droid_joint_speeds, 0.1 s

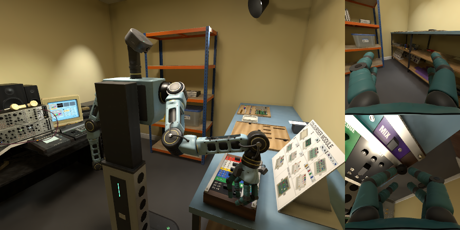R joints -51 11 95 93 41 -114 48, -161 -580 930, -19 18 -97, -69 -73 0, 22, tips 19 -19 131, 19 19 131, -19 18 130, -19 -18 130. L joints -9 34 -80 38 48 96 88, 204 260 733, 83 -54 10, -55 -84 4, 112, tips 19 66 131, 19 -66 131, -19 -66 131, -19 66 131. Torso joints 766. Base. Camera -730 -601 1401, 86 42 -28, 44 -90 -2

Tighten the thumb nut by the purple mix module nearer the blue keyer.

[-0.36, -0.19, -0.24, 0.36, 0.18, 0.45, -1.48, 0.80, 0.000, 0.000, 0.000, 0.000, 0.000, 0.000, 0.000, 0.000, 0.000, 0.000, 0.000, 0.000, 0.00, 0.00, 0.00, 0.01, 0.00, 0.00, 0.00, 0.00, 0.000, 0.000, 0.000, 0.000, 0.000, 0.000, 0.000, 0.000, 0.000, 0.000, 0.000, 0.000, 0.000, 0.000, 0.000, 0.00]
